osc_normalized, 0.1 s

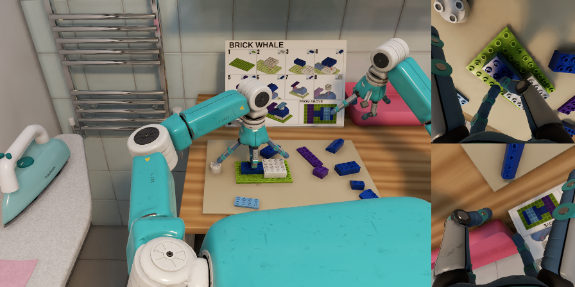R 603 -322 137, 35 -2 -94, 93 13 34, 46, tips 0 -29 124, 96 0 109, 0 30 123, -93 0 112. L 498 32 56, 0 -3 -100, 100 -7 0, 4, tips 0 2 123, 95 0 109, 0 -15 123, -95 0 110. Base. Camera -261 229 667, 81 -10 -58, -13 -99 -1

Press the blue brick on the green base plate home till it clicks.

[0.000, 0.000, 0.000, 0.000, 0.000, 0.000, 0.28, 0.000, 0.000, 0.000, 0.000, 0.000, 0.000, 0.000, 0.000, 0.000, 0.000, 0.000, 0.000, 0.003, 0.001, 0.001, 0.000, 0.000, 0.000, 1.00, 0.000, 0.000, 0.000, 0.000, 0.000, 0.000, 0.000, 0.014, 0.001, 0.000, 0.000, 0.000, 0.000, 0.000, 0.000]
